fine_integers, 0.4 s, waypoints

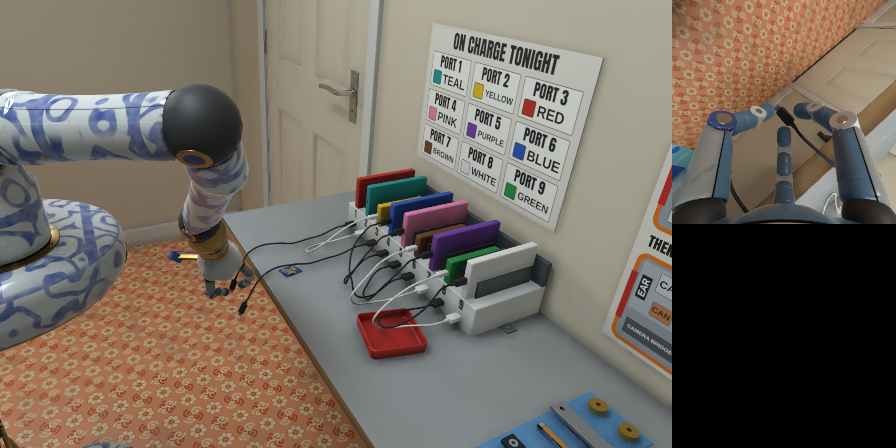R 429 113 724, 29 40 -87, 80 40 45, 27, tips 0 -21 146, 19 11 146, -19 11 147. Base. Camera 198 -784 1367, 42 77 -47, 89 -46 4
42947,11310,72384,15085,25799,7792,2671,0,-2094,14647,1859,1078,14638,-1865,1096,14687,0,0,0

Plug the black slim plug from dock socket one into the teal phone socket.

42936,11311,72397,15086,25797,7792,1177,0,-1291,14650,1242,763,14646,-1072,623,14699,0,2,0
